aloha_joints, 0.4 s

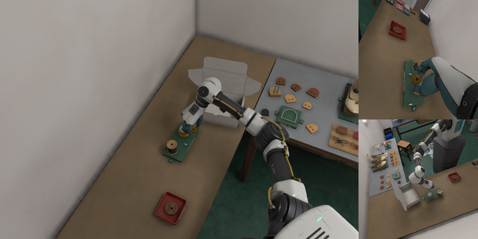R joints 24 68 71 98 -90 -69, 412 -567 927, 1 1 -100, 58 82 1, 24, tips 15 26 124, 24 66 125, 6 65 125, -10 41 57, -21 41 52. Torso joints 325. Base. Camera 204 145 2051, 21 -54 -82, -95 -30 -4
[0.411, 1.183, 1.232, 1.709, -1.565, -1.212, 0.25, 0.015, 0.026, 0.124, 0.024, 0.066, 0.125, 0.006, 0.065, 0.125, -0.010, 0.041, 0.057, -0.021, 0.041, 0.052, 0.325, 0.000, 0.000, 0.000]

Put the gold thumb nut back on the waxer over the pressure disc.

[0.677, 0.998, 1.004, 1.383, -1.567, -1.133, 0.10, 0.017, 0.039, 0.121, 0.023, 0.059, 0.123, 0.006, 0.060, 0.123, -0.010, 0.042, 0.056, -0.022, 0.042, 0.051, 0.325, 0.000, 0.000, 0.000]
